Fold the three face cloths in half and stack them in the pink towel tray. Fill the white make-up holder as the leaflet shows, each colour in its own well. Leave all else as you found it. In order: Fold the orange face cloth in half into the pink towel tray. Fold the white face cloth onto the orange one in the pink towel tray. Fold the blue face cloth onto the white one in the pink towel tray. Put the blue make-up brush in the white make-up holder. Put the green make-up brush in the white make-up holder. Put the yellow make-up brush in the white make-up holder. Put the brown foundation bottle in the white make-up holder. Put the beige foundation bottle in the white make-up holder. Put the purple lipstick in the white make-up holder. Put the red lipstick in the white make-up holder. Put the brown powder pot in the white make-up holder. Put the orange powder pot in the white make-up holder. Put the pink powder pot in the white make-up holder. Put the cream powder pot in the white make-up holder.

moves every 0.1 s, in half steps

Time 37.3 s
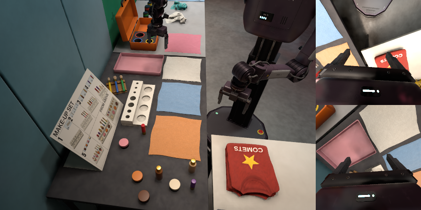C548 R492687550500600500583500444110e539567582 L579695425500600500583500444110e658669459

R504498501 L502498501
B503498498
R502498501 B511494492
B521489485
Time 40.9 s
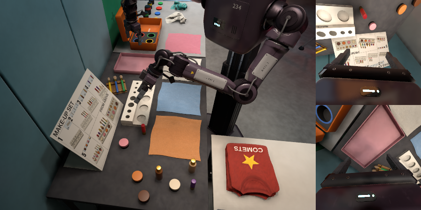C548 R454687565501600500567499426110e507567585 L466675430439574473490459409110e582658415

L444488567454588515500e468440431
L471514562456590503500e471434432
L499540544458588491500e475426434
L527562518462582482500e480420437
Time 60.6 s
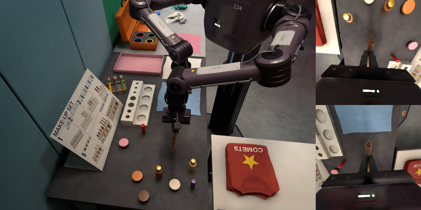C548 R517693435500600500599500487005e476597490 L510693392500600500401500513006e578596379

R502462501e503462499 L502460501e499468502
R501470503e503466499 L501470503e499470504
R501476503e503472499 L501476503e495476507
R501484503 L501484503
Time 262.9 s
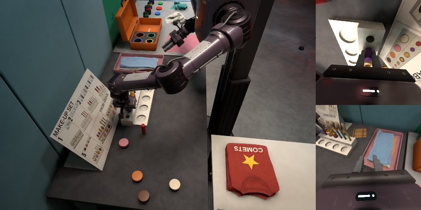C548 R500695551422557475470501595026e539608620 L451721449505593537401500513021e506619395

hold
hold
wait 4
L501494498
L501488496
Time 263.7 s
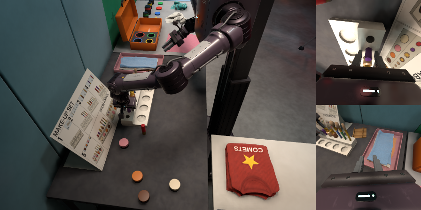C548 R500695551422557475470501595026e539608620 L451721449505593537401500513036e506619395

L502478490
L501470485
L501464481
L504460478
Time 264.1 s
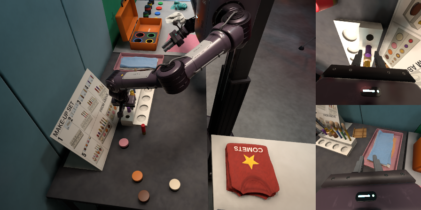C548 R500695551422557475470501595026e539608620 L451715447505593537401500513036e507616391

L516466461
L530476447e528476459
L541486434
L548494428
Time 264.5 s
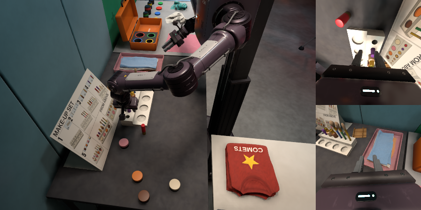C548 R500695551422557475470501595026e539608620 L456710436505593537401500513036e514611382

L550498427500502500500
L549498429
L547500430
L545504435500500500500
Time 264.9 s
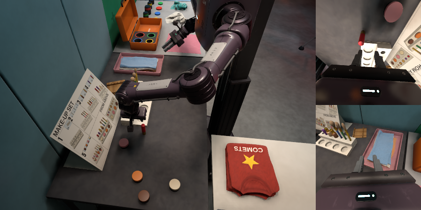C548 R500695550422557475470500595026e539608620 L467710419505593537401500514036e526609373

L533512461
L517520489
L505518504
L500512506
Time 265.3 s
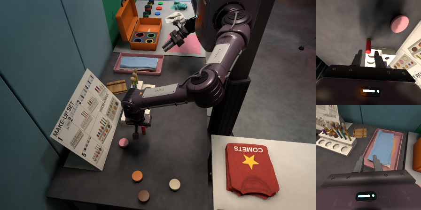C548 R500695550422557475470500595026e539608620 L471713415505593537401500514036e529610371

hold
hold
hold
L504502501
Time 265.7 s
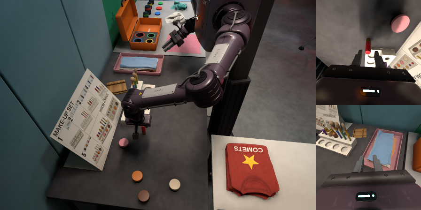C548 R500695550422557475470500595026e539608620 L471714415505593537401500514036e529610371

L503506503
L502510505
L502516505
L504522506
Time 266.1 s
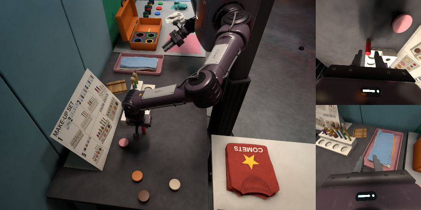C548 R500695550422557475470500595026e539608620 L471717416505593537401500514036e528612371

L504524508500498500500
L503522510
L502516507
L502514505
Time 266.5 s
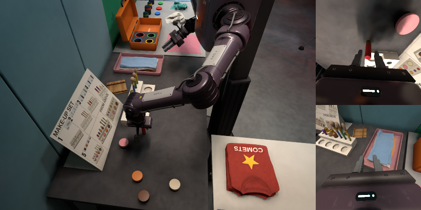C548 R500695550422557475470500595026e539608620 L471721418505593537401500513036e527614373

L504512506
L503506503
L501502503
hold
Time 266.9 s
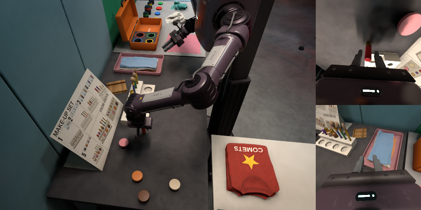C548 R500695550422557475470500595026e539608620 L471723419505593537401500513036e526615374

L502500501
hold
hold
L503498499499500502497
hold
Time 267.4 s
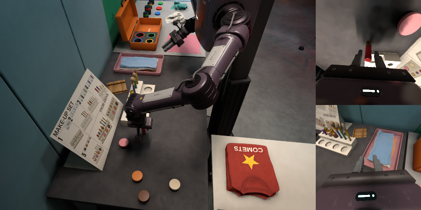C548 R500695550422557475470500595026e539608620 L472724419504593537401500513036e527615373

L502498501500500500500
hold
hold
L502500501500500500497
